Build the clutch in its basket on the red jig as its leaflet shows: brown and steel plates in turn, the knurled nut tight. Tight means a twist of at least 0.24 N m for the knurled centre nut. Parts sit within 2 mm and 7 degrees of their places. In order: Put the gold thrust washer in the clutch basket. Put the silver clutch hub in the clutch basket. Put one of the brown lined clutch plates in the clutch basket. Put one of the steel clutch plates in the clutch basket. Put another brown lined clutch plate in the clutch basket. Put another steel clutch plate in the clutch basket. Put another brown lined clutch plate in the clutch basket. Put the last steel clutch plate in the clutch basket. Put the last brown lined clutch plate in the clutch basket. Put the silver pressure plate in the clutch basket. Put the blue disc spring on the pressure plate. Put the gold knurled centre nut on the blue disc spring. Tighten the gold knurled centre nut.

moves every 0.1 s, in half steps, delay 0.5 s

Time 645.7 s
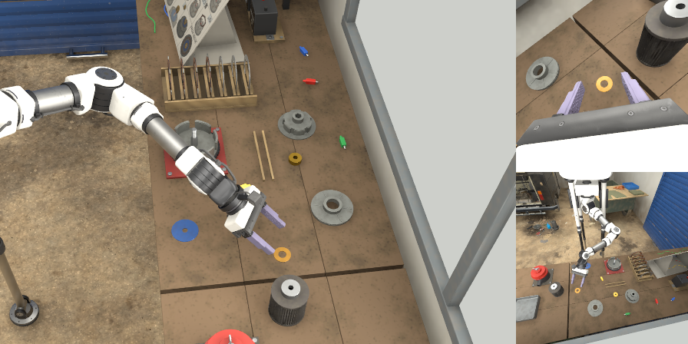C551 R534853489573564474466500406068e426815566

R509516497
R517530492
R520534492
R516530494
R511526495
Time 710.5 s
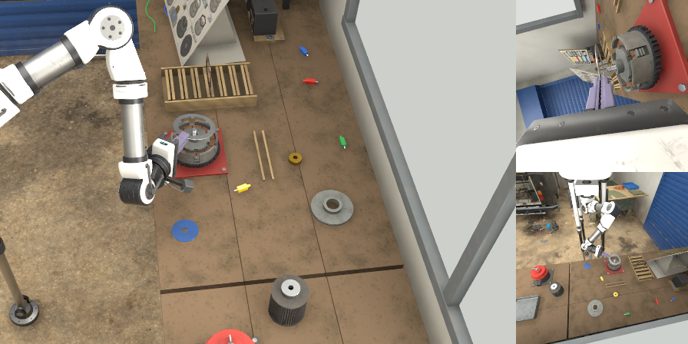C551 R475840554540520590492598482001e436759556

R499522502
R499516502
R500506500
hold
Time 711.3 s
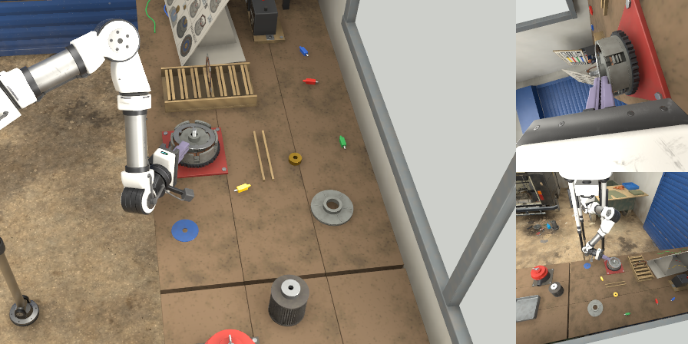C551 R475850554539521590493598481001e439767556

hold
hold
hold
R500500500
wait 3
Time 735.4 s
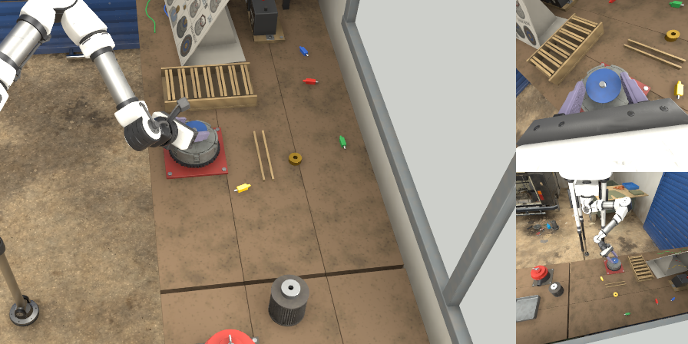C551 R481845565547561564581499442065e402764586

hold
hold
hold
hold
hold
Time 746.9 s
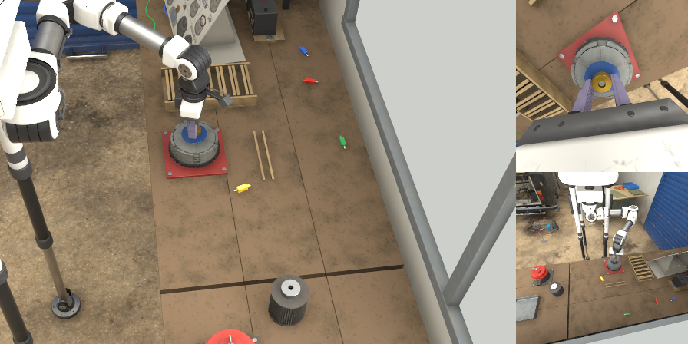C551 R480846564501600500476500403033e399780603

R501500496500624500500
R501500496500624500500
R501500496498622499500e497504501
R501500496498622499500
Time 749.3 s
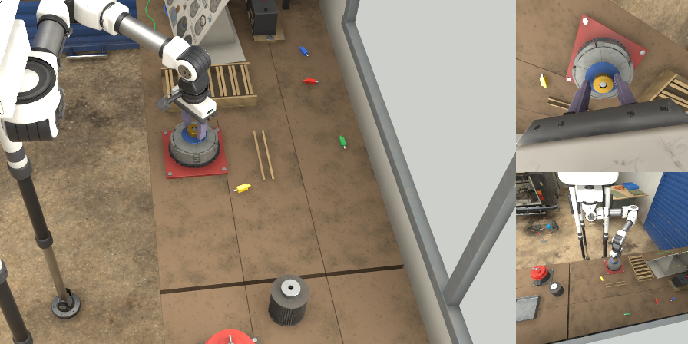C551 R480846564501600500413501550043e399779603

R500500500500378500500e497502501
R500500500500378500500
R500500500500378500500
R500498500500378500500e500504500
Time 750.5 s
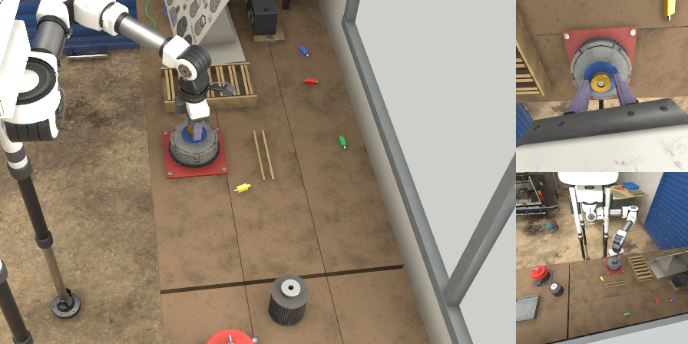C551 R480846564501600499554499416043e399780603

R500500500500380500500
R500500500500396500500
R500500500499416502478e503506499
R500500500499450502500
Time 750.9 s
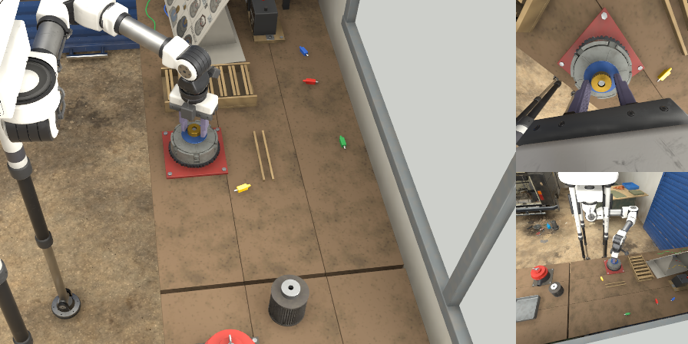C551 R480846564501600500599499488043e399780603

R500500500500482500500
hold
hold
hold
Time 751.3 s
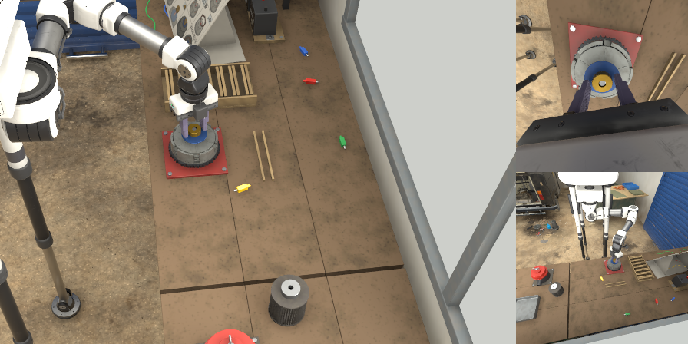C551 R480846564501600500582499557043e399780603

hold
hold
R498500499500532500500
R498500499500568500500
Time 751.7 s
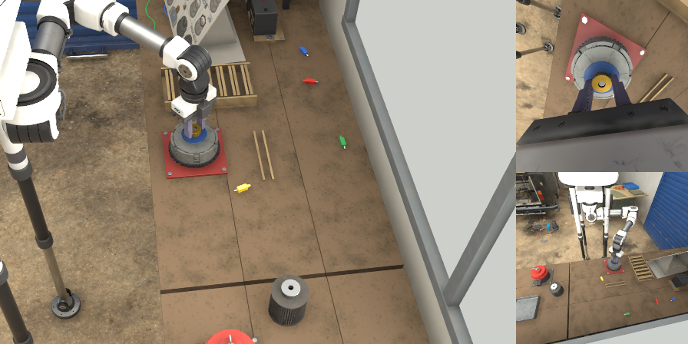C551 R480846564501600500567500574033e399781603

R498500499500598500500
R498500499500614500500
R498500499500622500500e500508500
R499500497500622500500
R501500498500622500500
R501500498500622500500
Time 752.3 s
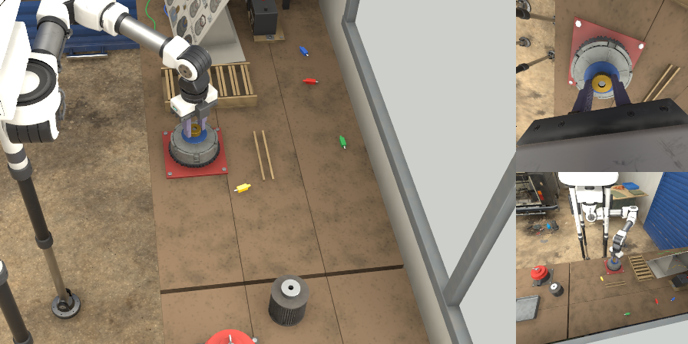C551 R480846564501600500582500557033e399780603

R501500498500622500500
R501500498500622500500e500502500
R501500498500624500500
R501500498500624500500
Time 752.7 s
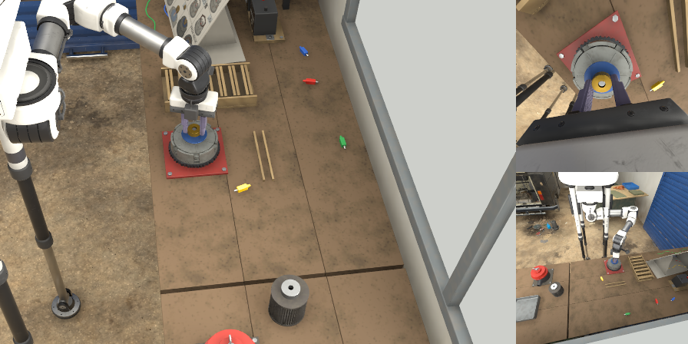C551 R480846564501600500597499476033e399781603

R502500497500622500500
R502500497500622500500
R502498497498622499500
R502498497498622499500e500504500
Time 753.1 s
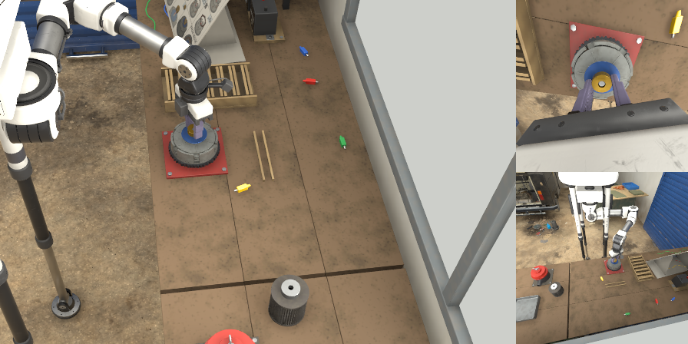C551 R480846564500600500533500406033e399781603

R501498496500624500500
R501498496498624499500
R501498496498622499500
R501498496500622500500e499508502
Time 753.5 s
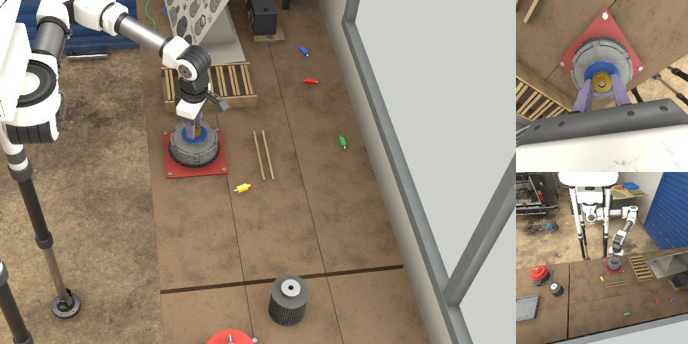C551 R480846564500600500447500415033e399780603

R501498496500622500500
R499498494498622499500
R499498494500624500500
R499498494500624500500e500500500
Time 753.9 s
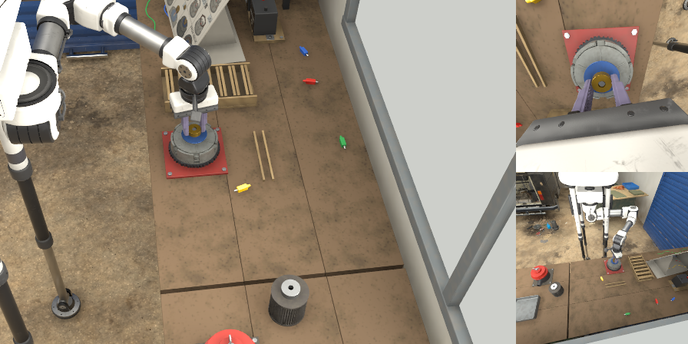C551 R480846565501600500401501487033e399780603

R499498494499622502500
R498498496499620502510
R498498496500606500500
R498498496500584500500e500504500
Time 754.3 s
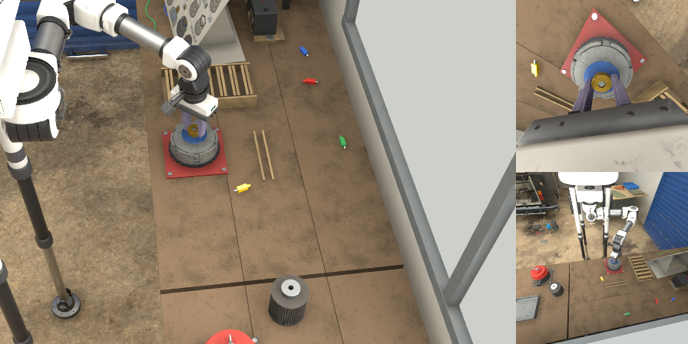C551 R480846564501600500420501560033e399781603

R498498496500550500500
R500500500500512500500
R502500501500470500500
R502500501500436500500
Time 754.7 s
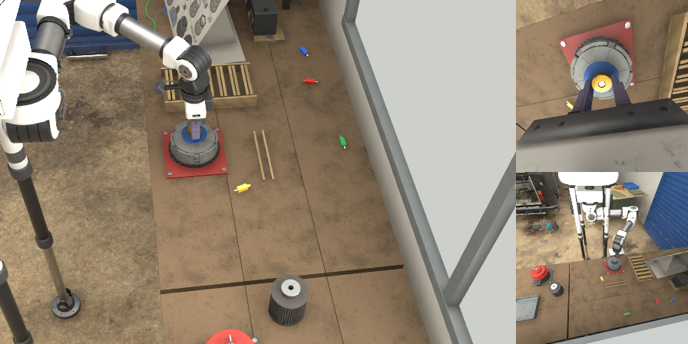C551 R480846564501600500506500600033e399781603

R500500500500406500500
R500500500499388502500
R500500500499380502500
R500500500500378500500e500506500
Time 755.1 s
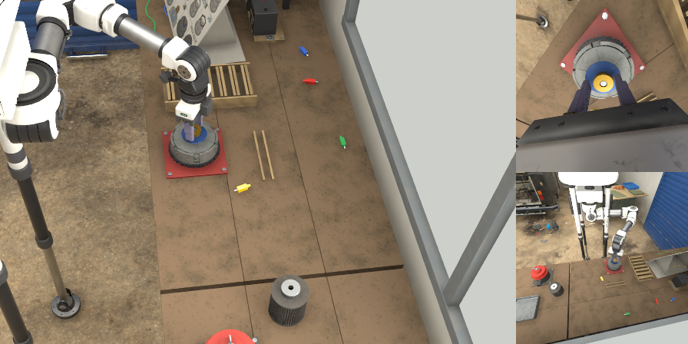C551 R480846564501600500532500595043e399781603

R500500500500378500500
R500500500500378500500
R500500500500378500500
R500500500500378500500
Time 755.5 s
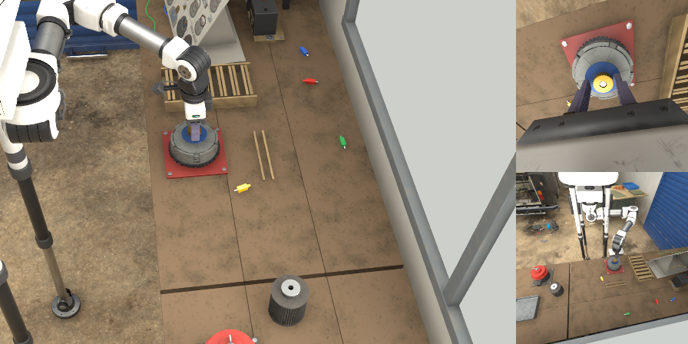C551 R480846564501600499463501593043e400781603

R500500500500378500500
R500500500500378500500e500506500
R500500500500378500500
R500500500498378499500
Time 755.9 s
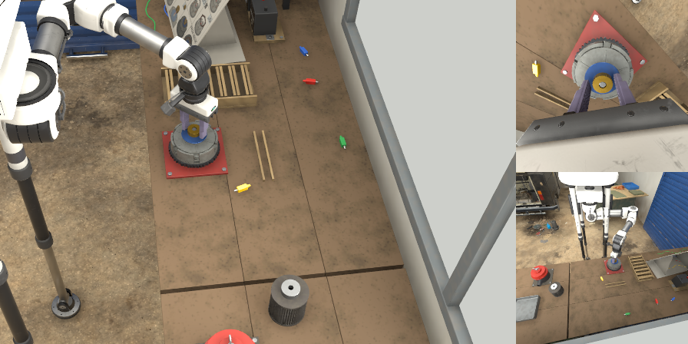C551 R480846564501600500405501530043e400781603

R500500500500378500500
R500500500500378500500
R500500500500378500500e500502500
R500500500500378500500
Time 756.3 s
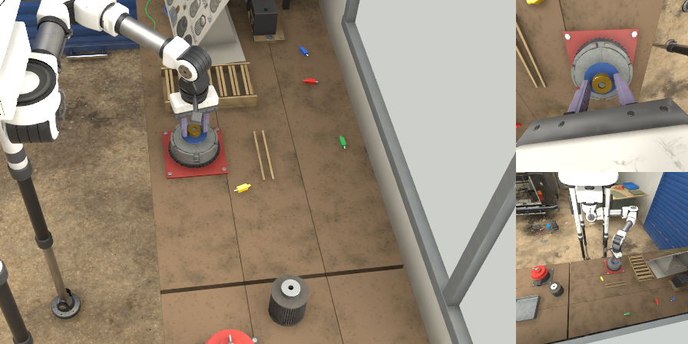C551 R480846564501600500411500455043e400781603

R500500500500378500500
R500500500500378500500
R500500500500378500500
R500500500500378500500e500504500
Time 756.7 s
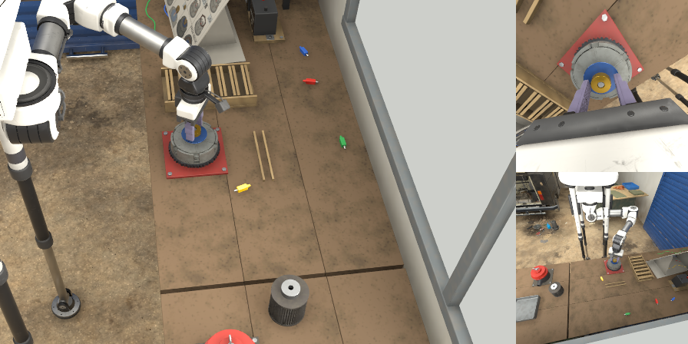C551 R480846564501600500490500401043e399781603

R500500500500378500500
R500500500500378500500
R500500500500378500500
R500500500500380500500
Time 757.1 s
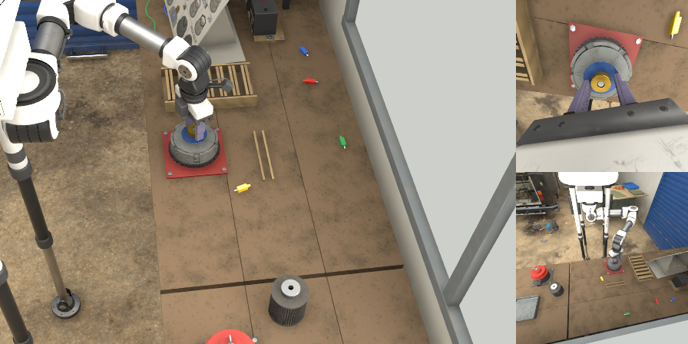C551 R480846564501600499562499422043e399781603

R500500500500394500500e503504499
R500500500500416500478
R500500500500452500500
R500500500499482502500
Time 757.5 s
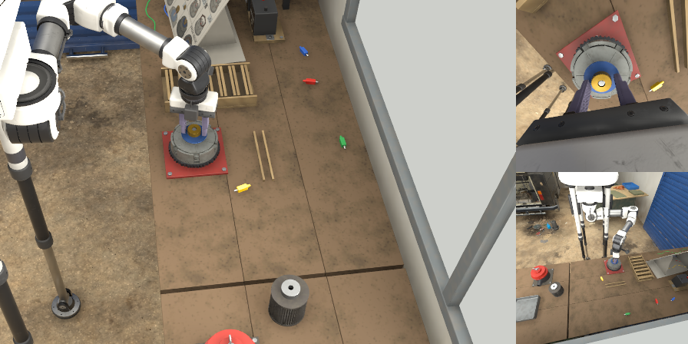C551 R480846564501600500600499499043e399781603

R500500500
hold
hold
hold
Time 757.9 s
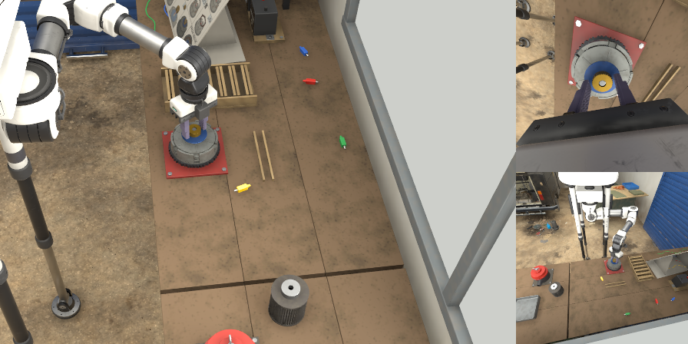C551 R480846564501600500573499568043e399781603

hold
R498500499500532500500
R498500499500568500500
R498500499500596500500
R498500499500614500500e497506501
R498500499500622500500
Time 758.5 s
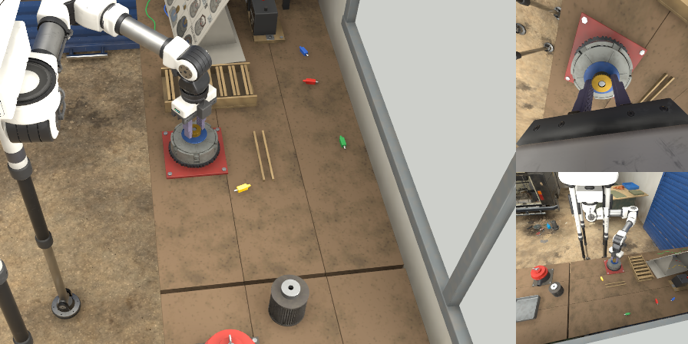C551 R480846564501600500567500574033e400781603

R498500499500624500500
R501500498500622500500
R501500498500622500500
R501500498500622500500e503504499
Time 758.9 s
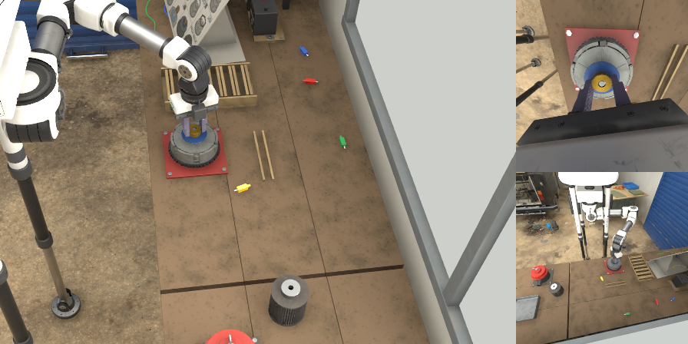C551 R480846564501600500598499521033e399781603

R501500498500622500500
R501500498500622500500
R501500498500624500500
R502500497500624500500e499504502
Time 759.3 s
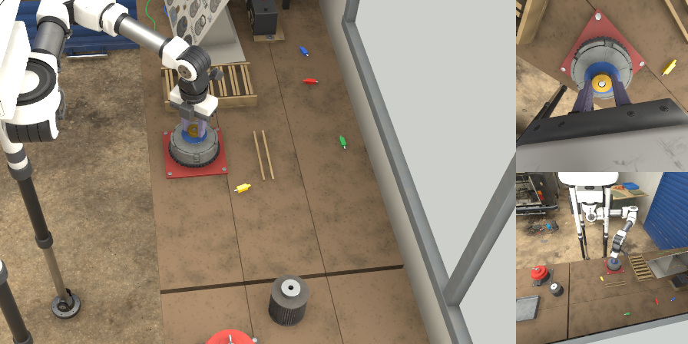C551 R480846564501600500584499446033e399781603

R502500497500622500500
R502500497500622500500
R502500497500622500500
R501500496500622500500e503504499
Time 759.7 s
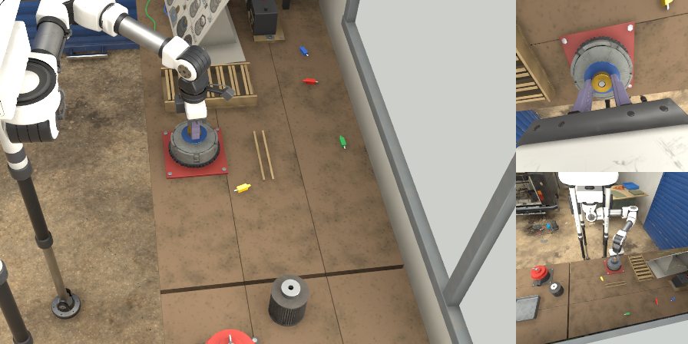C551 R480846564501600500511500401033e399781603

R501500496498624499500
R501500496498624499500
R501500496498622499500
R501500496500622500500
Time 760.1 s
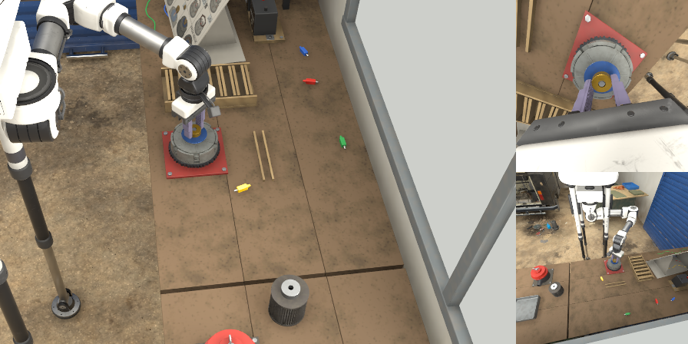C551 R480846564501600500430500429033e399781603

R499500494500624500500
R499500494500624500500
R499500494500622500500e496508502
R499500494500622500500
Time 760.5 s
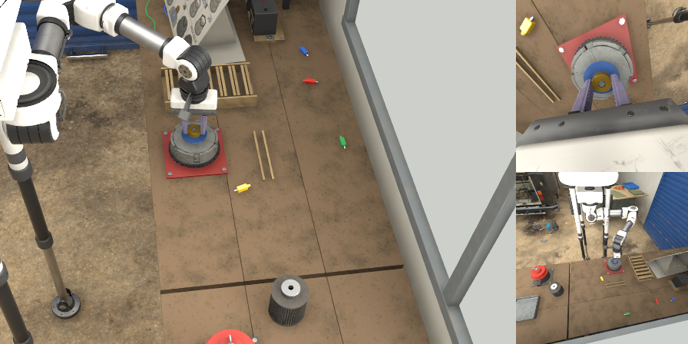C551 R480846565501600500400501509033e399781603

R498500496499620502510
R498500496499606502500
R498500496499584502500e503504499
R498500496500548500500
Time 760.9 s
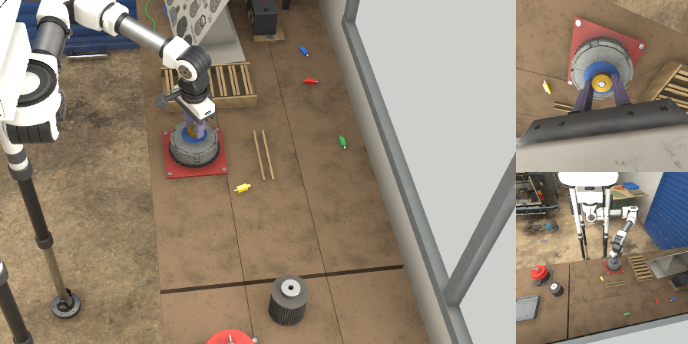C551 R480847564501600500454500589033e399781603

R500500500500512500500
R502500501500472500500
R500500500500436500500
R500500500500406500500
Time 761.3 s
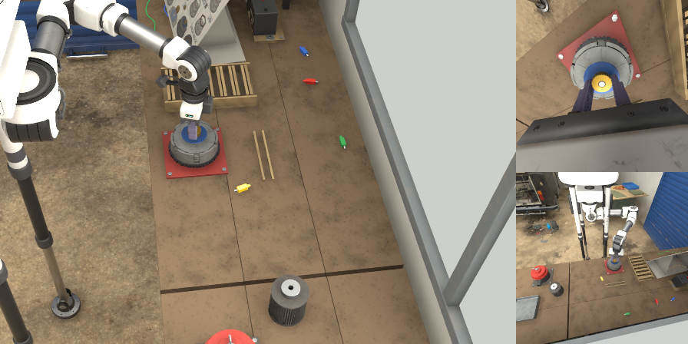C551 R480847564501600499522500598038e399781603

R500500500500388500500
R500500500500380500500
R500500500500378500500
R500500500498378499500e494506501
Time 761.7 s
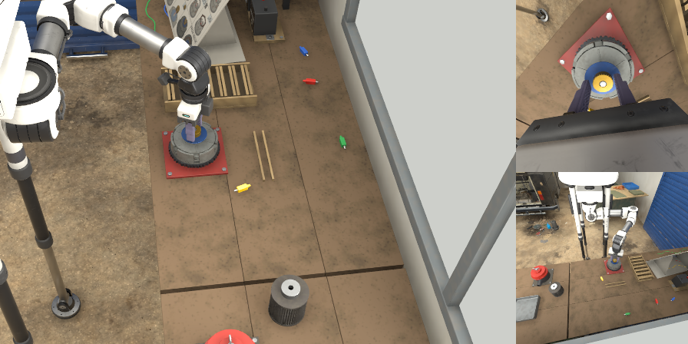C551 R480847564501600499521500598043e399781603

R500500500498378499500
R500500500499378502500
R500500500499378502500
R500500500500378500500
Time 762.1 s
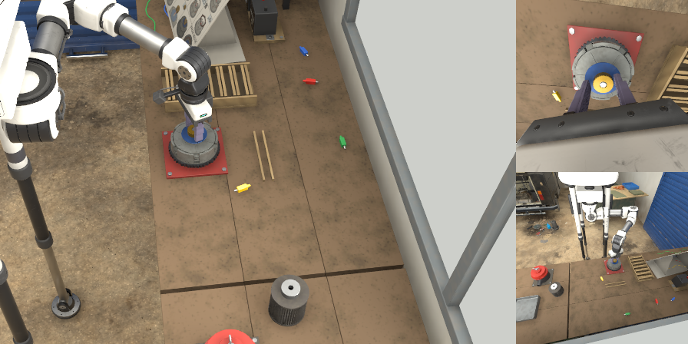C551 R480847564501600500435501576043e400780603

R500500500500378500500
R500500500500378500500e500506500
R500500500500378500500
R500500500500378500500
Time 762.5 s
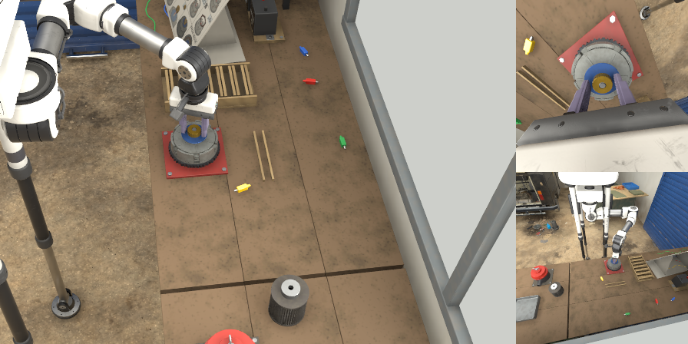C551 R480847564501600500400501509043e399781603

R500498500500378500500
R500500500500378500500
R500500500500378500500e500506500
R500500500500378500500
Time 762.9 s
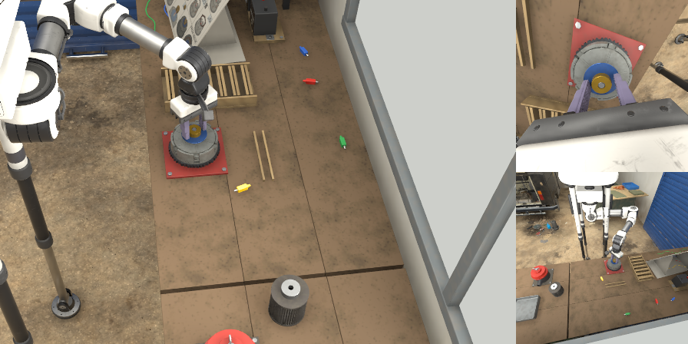C551 R480847564501600500430500428043e400781603

R500500500500378500500
R500500500500378500500
R500500500500378500500
R500500500500378500500
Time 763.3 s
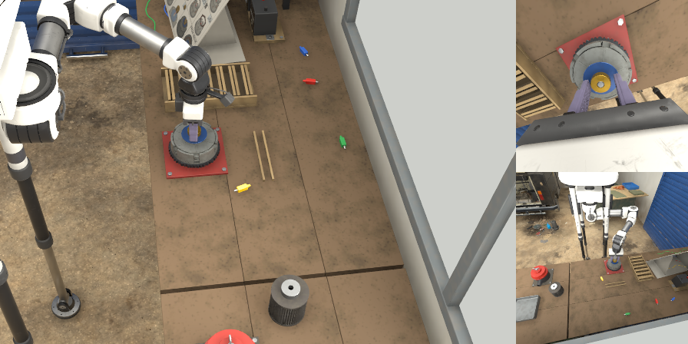C551 R480847564500600500512500401043e400781603

R500500500500378500500e500506500
R500500500500378500500
R500500500500380500500
R500502500500394500500
